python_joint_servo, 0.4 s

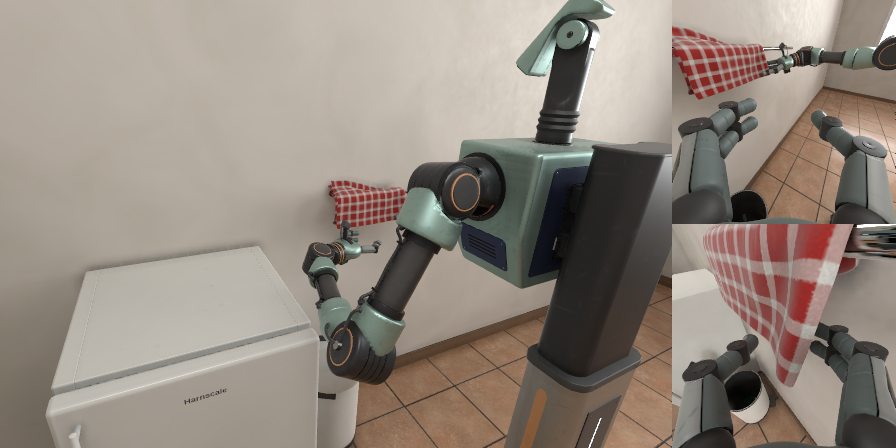R joints 43 13 44 83 -62 6, 753 -189 941, 59 76 -27, 79 -62 -1, 58, tips 0 -38 146, 12 37 147, -12 37 147. L joints -11 30 115 106 -52 17, 468 142 987, 47 -88 -9, -88 -47 0, 60, tips 0 39 146, 12 -38 146, -12 -38 147. Torso joints 708. Camera -395 687 1419, 83 -43 -35, -44 -90 4
right.servo_j([0.745, 0.231, 0.773, 1.447, -1.083, 0.110])
right.gripper.move(0.058)
right.move_thumb(0.000, -0.038, 0.146)
right.move_index(0.012, 0.037, 0.147)
right.move_middle(-0.012, 0.037, 0.147)
left.servo_j([-0.197, 0.531, 1.999, 1.846, -0.902, 0.293])
left.gripper.move(0.060)
left.move_thumb(0.000, 0.039, 0.146)
left.move_index(0.012, -0.038, 0.146)
left.move_middle(-0.012, -0.038, 0.147)
torso.move(0.708)

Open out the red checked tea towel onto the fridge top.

right.gripper.move(0.043)
right.move_thumb(0.000, -0.030, 0.146)
right.move_index(0.012, 0.029, 0.147)
right.move_middle(-0.012, 0.029, 0.147)
left.move_index(0.012, -0.037, 0.146)
